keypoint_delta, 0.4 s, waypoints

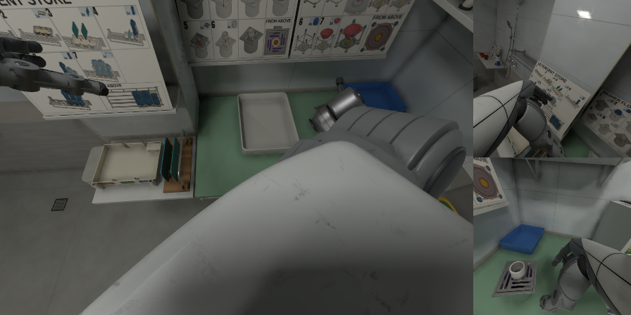R 424 560 489, 0 88 47, 100 1 -2, 42, tips 12 11 134, 16 91 136, 7 47 80, -11 43 71. L -223 147 208, 38 59 72, 88 0 -47, 104, tips 9 10 133, 25 -112 135, 7 -113 135, -11 -113 131. Base. Camera 781, 0 88 47, 100 0 0

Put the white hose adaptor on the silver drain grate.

R500500499494500499503500499t500500500i500500500m500500499r500500500 L500500500500500501500500501 B500500500
